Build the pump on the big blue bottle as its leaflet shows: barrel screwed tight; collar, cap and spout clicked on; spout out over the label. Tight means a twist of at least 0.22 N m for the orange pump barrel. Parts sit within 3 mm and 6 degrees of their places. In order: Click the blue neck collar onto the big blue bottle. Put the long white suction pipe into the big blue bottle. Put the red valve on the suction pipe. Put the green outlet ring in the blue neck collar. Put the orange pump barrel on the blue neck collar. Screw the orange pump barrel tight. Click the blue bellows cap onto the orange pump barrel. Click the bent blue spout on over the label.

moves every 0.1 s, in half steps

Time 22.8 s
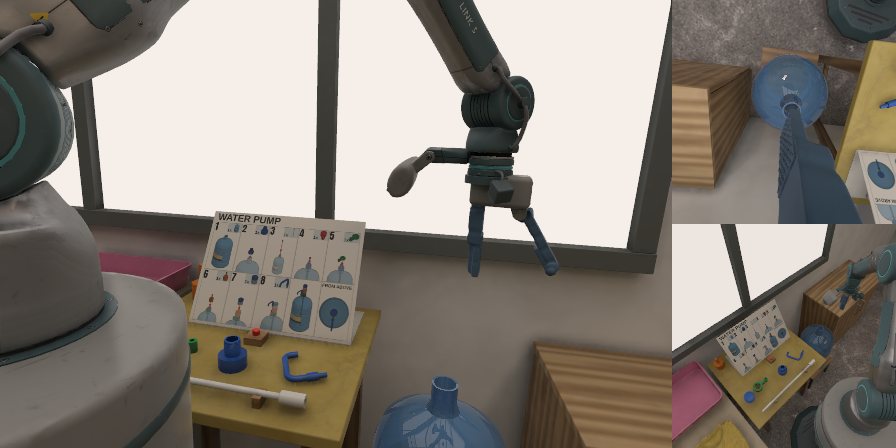C512 R558551396500600499409500541090e493426362

R496496499
B501505500
B502518500
B503534500
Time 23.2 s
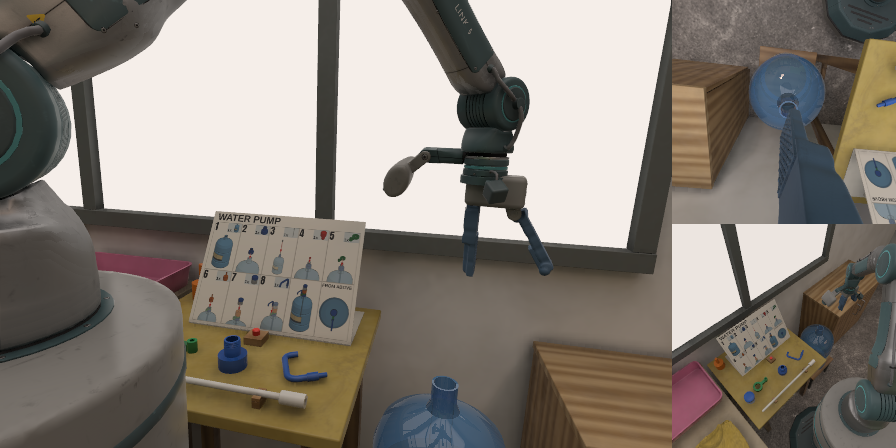C512 R555551398499600499409499541090e490425363

R490496503 B505546500
B505550500
B505546500
B504534500
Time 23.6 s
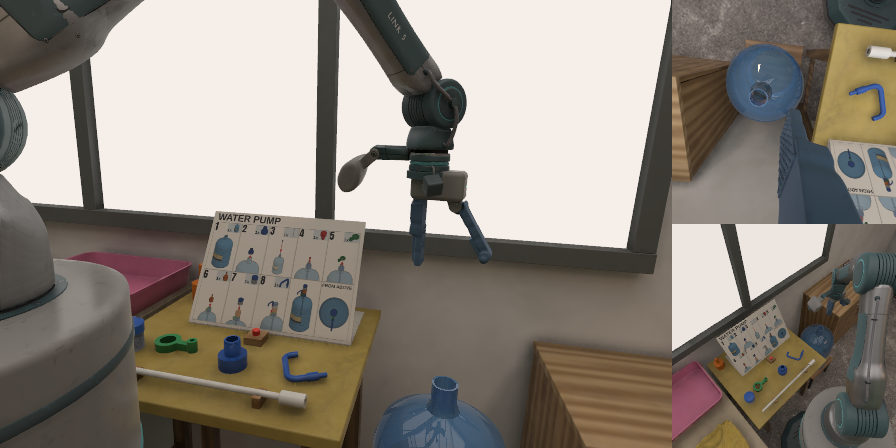C512 R537550409500600499409500541090e473426373

B502516500
hold
hold
hold
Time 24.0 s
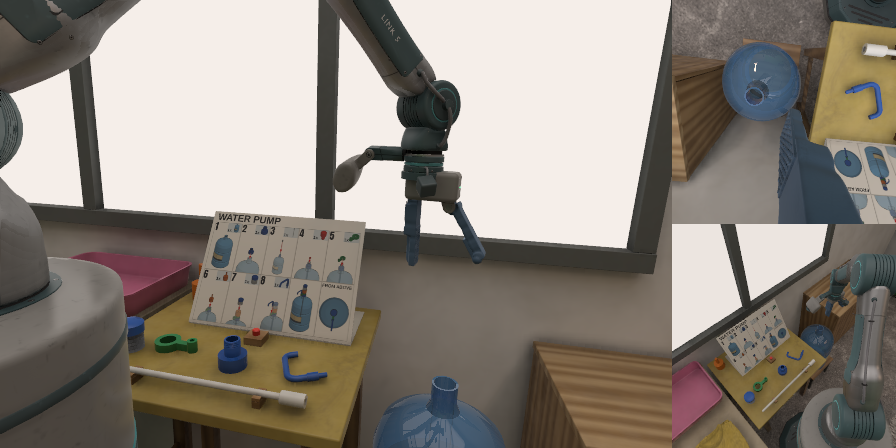C512 R536551409499600499409500541090e470426375

hold
hold
hold
hold
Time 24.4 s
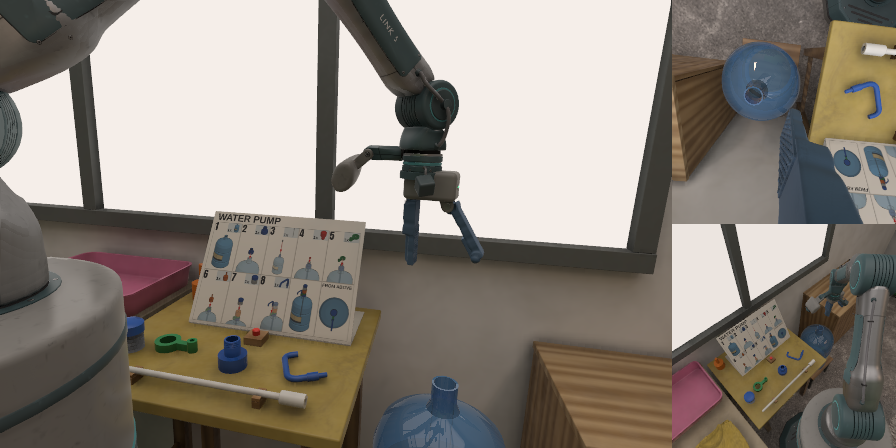C512 R536551410500600499409500541090e470426375

R492482499500500500462
R480470502498496499500
R447476507495486496500
R413496513490474492500
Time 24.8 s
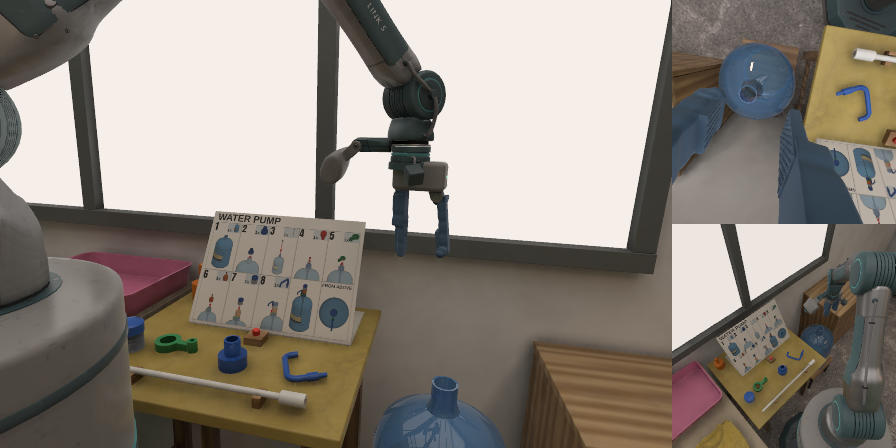C512 R529547411501600497406502535052e466422375

R400514515484460486500
R405524512480450485500
R414532511478446484500
R421534509477444486500
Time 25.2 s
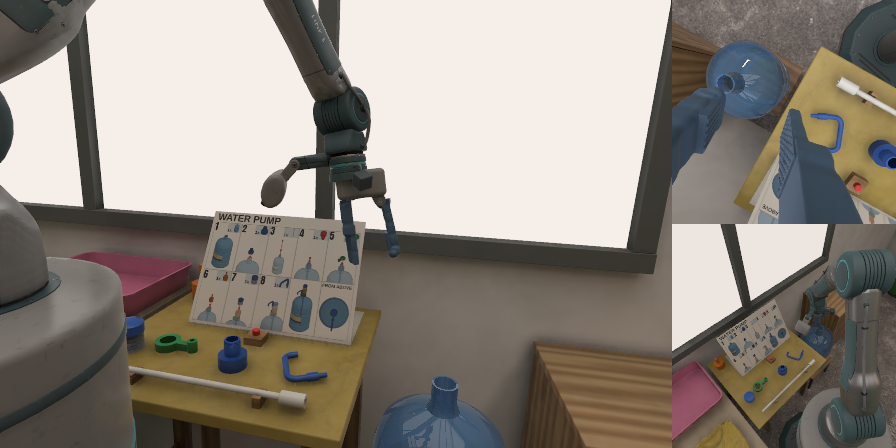C512 R510553414516598486401516498052e454417381

R423534510477444486500
R422534512478444484500
R422534512480444485500
R422536512478444484500
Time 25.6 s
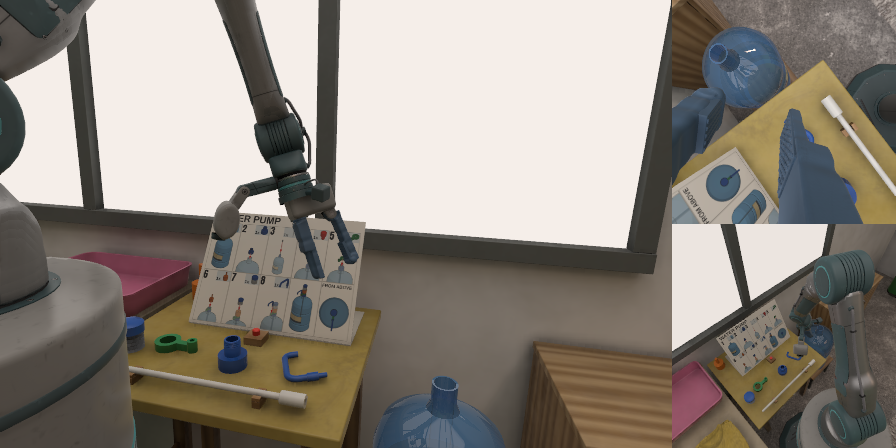C512 R494561416534592481414523455052e445417390

R425538510478446484500
R426538513478446484500
R426538513477444486500
R426538513478444484500
